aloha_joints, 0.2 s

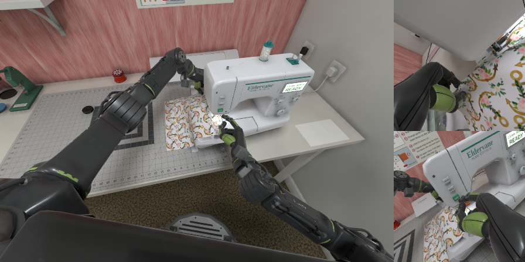R joints 16 32 -57 135 -26 -62 124, 415 -7 155, 49 77 -41, 87 -48 14, 0, tips 32 78 95, 29 110 121, 5 40 64, -10 37 59, -22 37 55. L joints 71 7 -46 32 74 -63 -64, 689 71 99, 20 2 -98, -33 94 -4, 0, tips 19 -45 122, 18 -59 124, 6 -45 62, -10 -43 56, -22 -42 51. Torso joints 370. Base. Head 8 53. Camera 96 10 580, 59 9 -80, 15 -99 0
[1.235, 0.115, -0.808, 0.566, 1.286, -1.099, -1.115, 0.00, 0.019, -0.045, 0.122, 0.018, -0.059, 0.124, 0.006, -0.045, 0.062, -0.010, -0.043, 0.056, -0.022, -0.042, 0.051, 0.287, 0.564, -1.003, 2.348, -0.459, -1.084, 2.173, 0.00, 0.032, 0.078, 0.095, 0.029, 0.110, 0.121, 0.005, 0.040, 0.064, -0.010, 0.037, 0.059, -0.022, 0.037, 0.055, 0.370, 0.000, 0.000, 0.000, 0.147, 0.928]

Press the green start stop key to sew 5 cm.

[1.235, 0.115, -0.807, 0.564, 1.286, -1.098, -1.116, 0.00, 0.018, -0.061, 0.114, 0.020, -0.040, 0.116, 0.006, -0.045, 0.063, -0.010, -0.044, 0.055, -0.021, -0.041, 0.052, 0.280, 0.566, -1.004, 2.355, -0.463, -1.086, 2.171, 0.00, 0.032, 0.078, 0.095, 0.029, 0.110, 0.122, 0.005, 0.040, 0.064, -0.010, 0.037, 0.059, -0.022, 0.037, 0.055, 0.370, 0.000, 0.000, 0.000, 0.145, 0.927]
